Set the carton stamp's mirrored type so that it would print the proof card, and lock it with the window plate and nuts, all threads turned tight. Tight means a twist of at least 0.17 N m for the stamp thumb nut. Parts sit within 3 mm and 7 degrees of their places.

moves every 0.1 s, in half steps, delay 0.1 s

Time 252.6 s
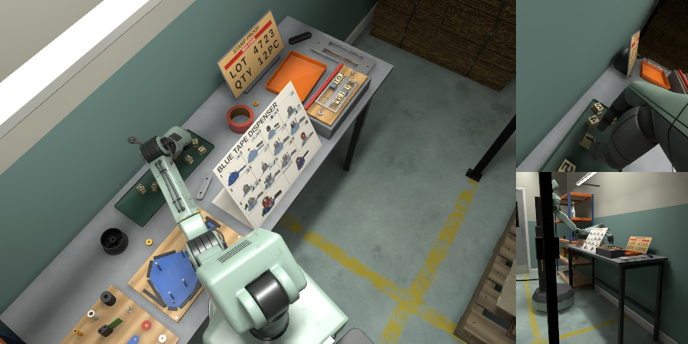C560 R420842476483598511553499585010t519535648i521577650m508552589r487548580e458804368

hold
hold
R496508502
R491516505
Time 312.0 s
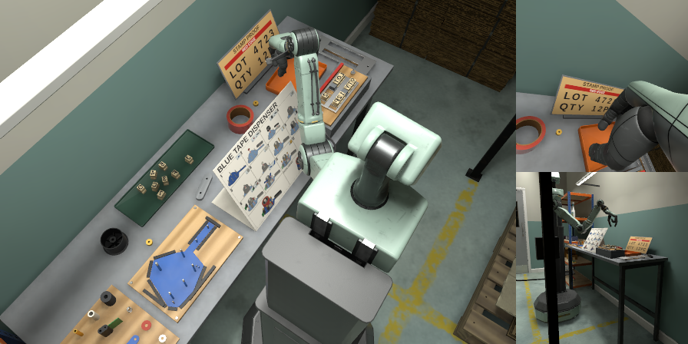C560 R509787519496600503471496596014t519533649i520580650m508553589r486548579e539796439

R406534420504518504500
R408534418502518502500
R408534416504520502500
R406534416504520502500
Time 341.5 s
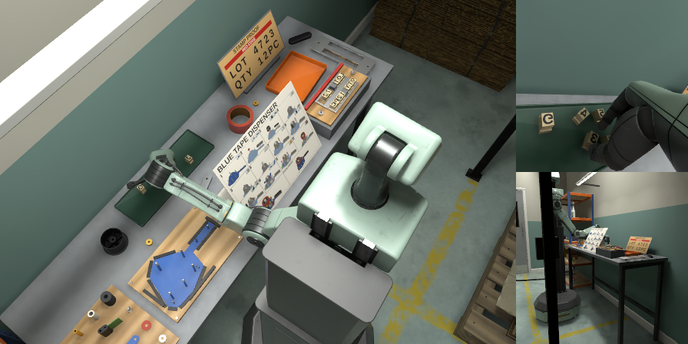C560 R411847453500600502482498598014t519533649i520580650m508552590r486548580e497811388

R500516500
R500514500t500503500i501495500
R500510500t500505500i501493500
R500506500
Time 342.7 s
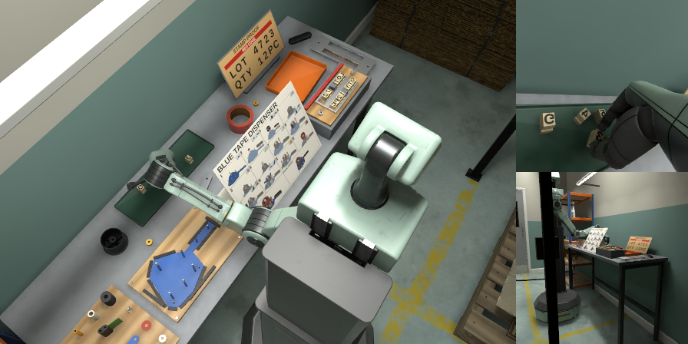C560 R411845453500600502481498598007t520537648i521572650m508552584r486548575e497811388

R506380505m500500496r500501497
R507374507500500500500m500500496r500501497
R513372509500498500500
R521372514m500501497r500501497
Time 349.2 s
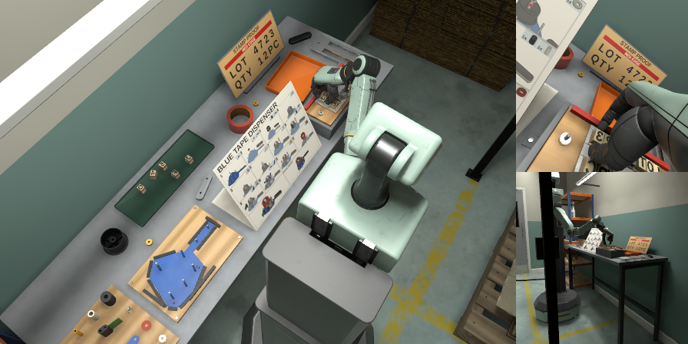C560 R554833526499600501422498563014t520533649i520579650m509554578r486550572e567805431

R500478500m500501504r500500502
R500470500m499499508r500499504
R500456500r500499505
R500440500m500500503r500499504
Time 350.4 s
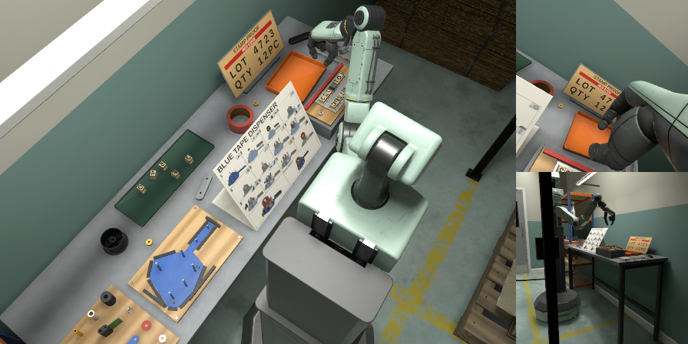C560 R547783527498600501425498566014t519533649i520580650m508552590r486548580e566785448

R414416517500514500500
R395442519500518500500
R383472520500520500500
R375498519500520500500
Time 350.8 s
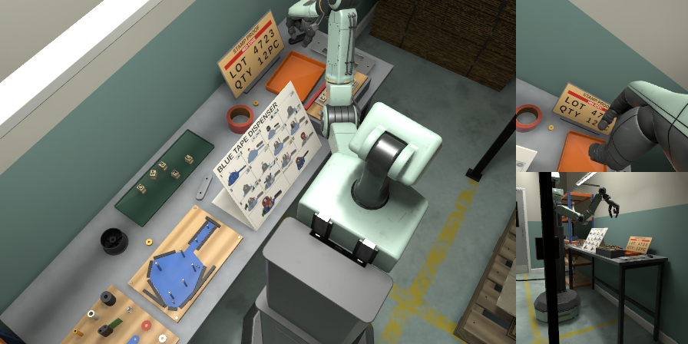C560 R529764531498600501432498574014t519533649i520580650m508552590r486548580e554772455

R374514513502520500500
R375522505502520500500
R376526495502522500500
R375524485502522500500
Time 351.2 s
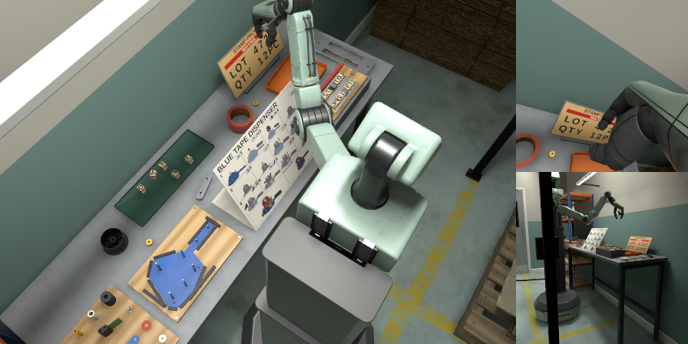C560 R501766533498600501445499583014t519533649i520580650m508553590r486548580e535772453

R376524475502522500500
R379524467502522498500
R382524460502520498500
R382524454502520500500
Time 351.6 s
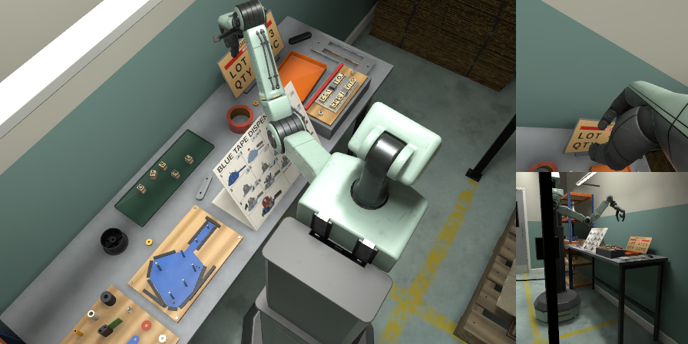C560 R474771528499600501460498592014t519533649i520580650m508553590r486548580e516774446

R387524448500520500500
R392522438500520500500
R397522429502522500500
R402522421502522500500
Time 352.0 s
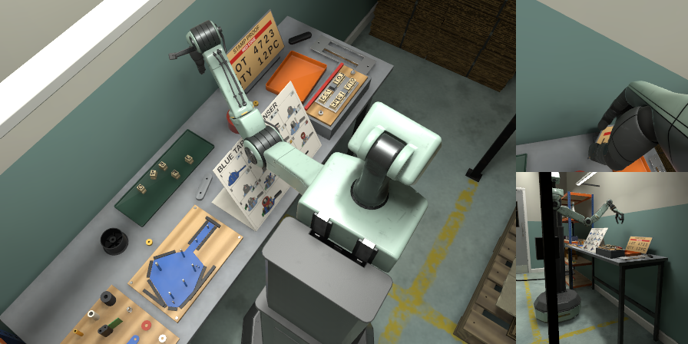C560 R445777515499600502477498597014t519533649i520580650m508553590r486548580e500775435

R408520414500520500500
R415520409500518500500
R422522403500518500500
R424522400500520498500
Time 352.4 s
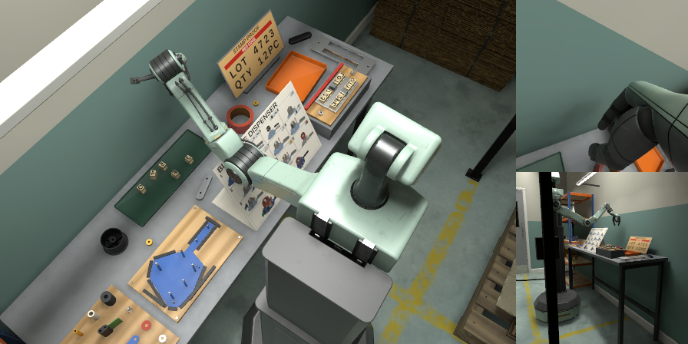C560 R426781495499600502493497600014t519533649i520580650m508553590r486548580e486777422

R428530400500520498500
R434542403500518500500
R444566416498514500500
R451586429498512500500
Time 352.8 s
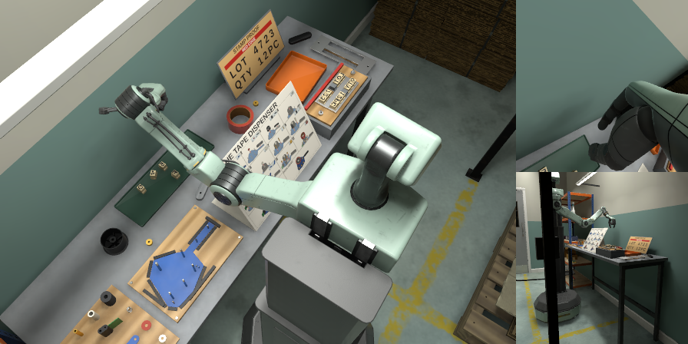C560 R410790473500600503507497600014t519533649i520580650m508553590r486548580e477779407

R463606446500510500500
R472614459500508500500
R481622470
R486622478500502502500
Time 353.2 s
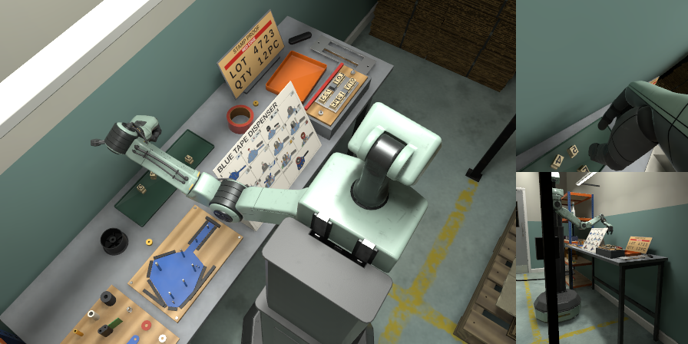C560 R403813462501600503515497599014t519533649i521580650m508553590r486548580e476785397

R491618487500502502500
R497608492
R498586496
R500558498
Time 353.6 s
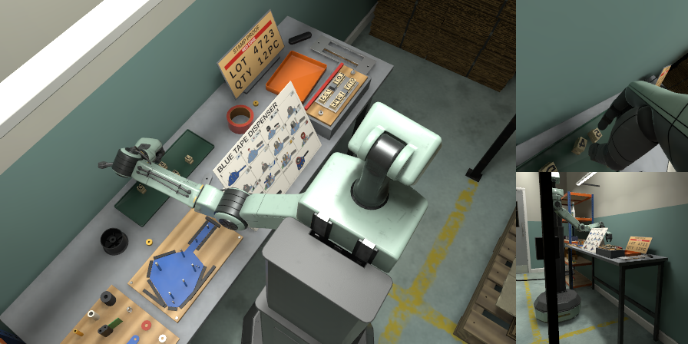C560 R401839459501600502516498599014t519533649i520580650m508553590r486548580e479791394

R500528500
hold
hold
R500498500500502500500
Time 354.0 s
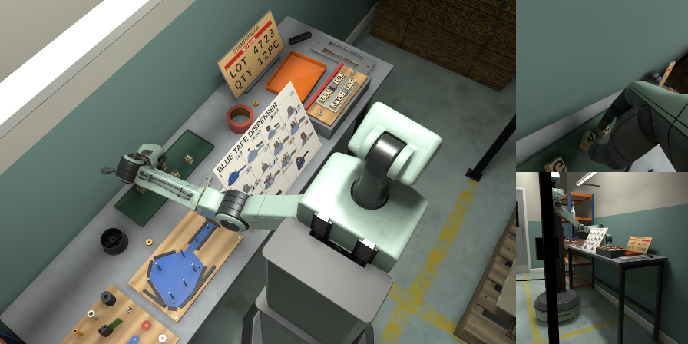C560 R401844459500600502515498599014t519533649i520580650m508553590r486548580e480792393

hold
hold
R498508502500498500500
R496516504
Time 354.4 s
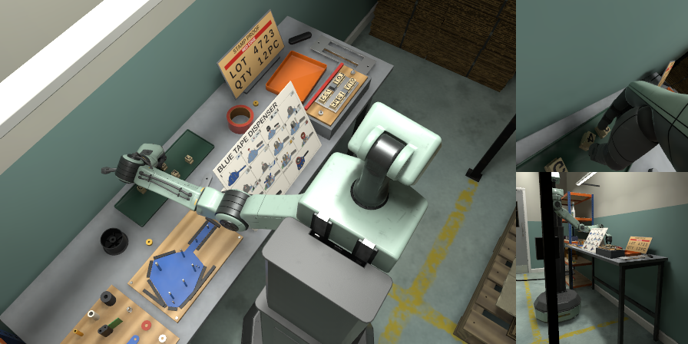C560 R401845459500600502516498599014t519533649i520580650m508553590r486548580e479792393

R496518504500498500500
R498516504
R500516502
R500516500t500501500i500497500
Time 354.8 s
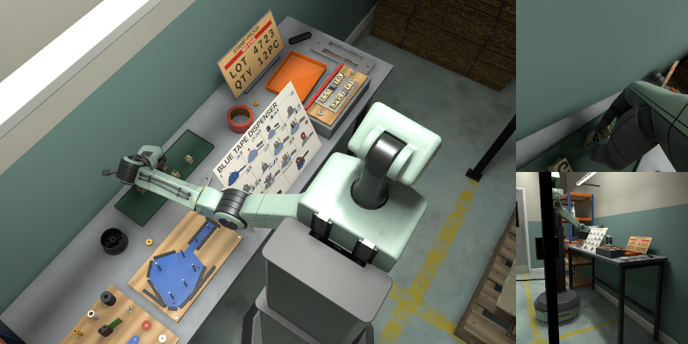C560 R400849460501600502515498599014t519533649i520580650m508553590r486548580e479791394

R500512500t500505500i500494500
R500508500i500494500
Rt500504500i501495500
Rt500501500i500497499
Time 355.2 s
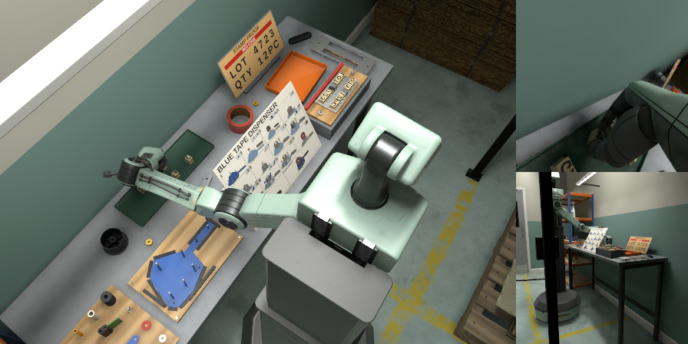C560 R400851460501600502515498599009t519536649i521576651m508553590r486548580e478790394

Rt500505499i501493498m500500498r500500498
Rt501511497i502489496m500499496r500500496
R500496500t501513496i502488496
R500474500t501513496i502487496m500500496r500500496
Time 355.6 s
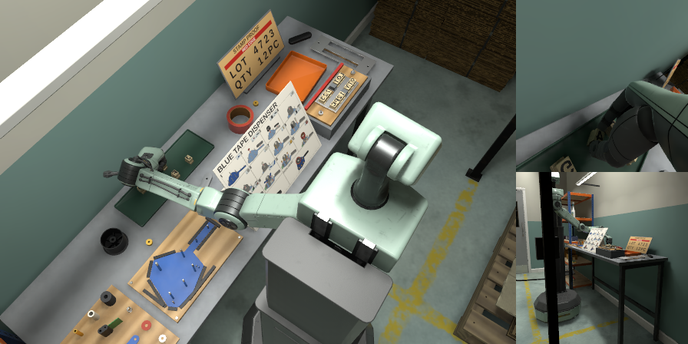C560 R400851460501600502515498599006t519537649i521573650m508552587r486548577e479791394

R500446500m500500496r500500497
R502414500m500500496r500500497
R506392503500498500500m500500496r500501497
R509378507
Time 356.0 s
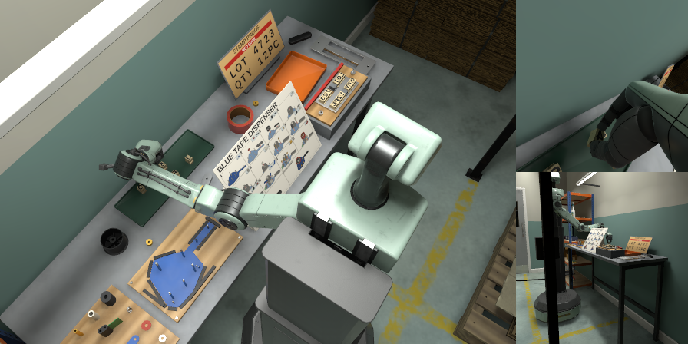C560 R400840460500600502515498599006t519538648i521573650m508552583r486548573e479791394

R515376510500498498500t502512497m500500496r500501497
R523376514500496498500
R532376521498494500500m500501497r500501497
R543382529498492500500
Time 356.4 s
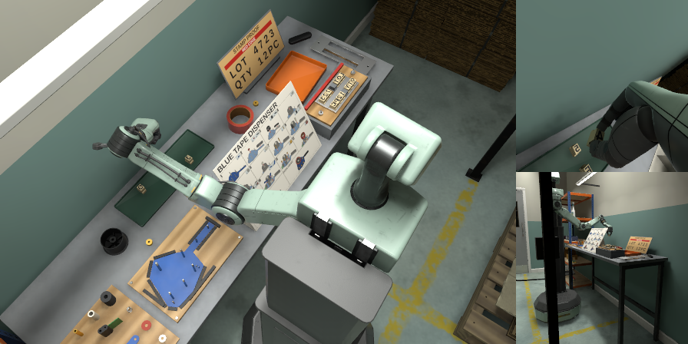C560 R404809462500600503512497599006t520538648i521573650m508552578r486550569e477787396

R555388536500490498500
R568402543500486498500
R581416553498484498500
R592434560498484498500m500501499r500501500
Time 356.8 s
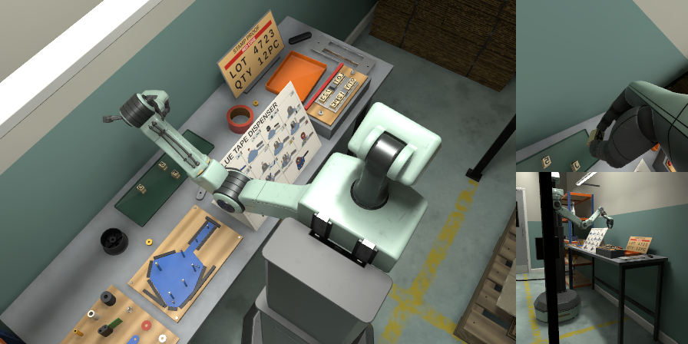C560 R417786471500600503503497600007t520537648i521573650m508553576r486551568e478784404

R600452565500482500500
R606472567500480500500
R608486567500480498500
R610498568500480498500
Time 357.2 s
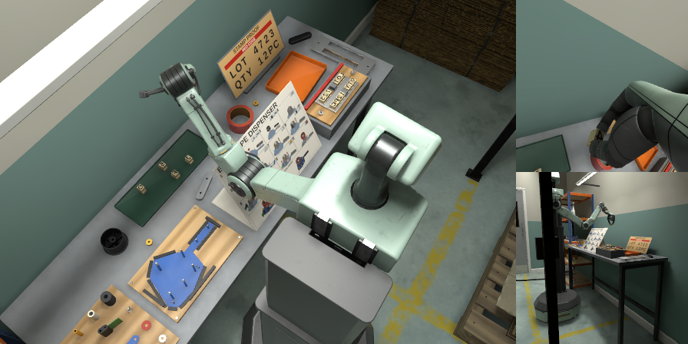C560 R439777485499600503488497599007t520537648i521573650m508554576r486551568e488786416

R610504566500480500500
R612508564498480500500
R612506560498480500500
R615506556500480500500
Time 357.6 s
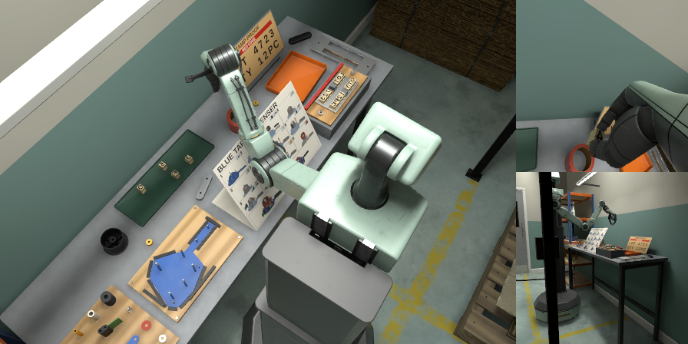C560 R461778498499600502474498597007t520537648i521573650m508554576r486551568e504790428

R617508554500480500500
R617506552500480500500
R617506550500480500500
R618508548500480500500
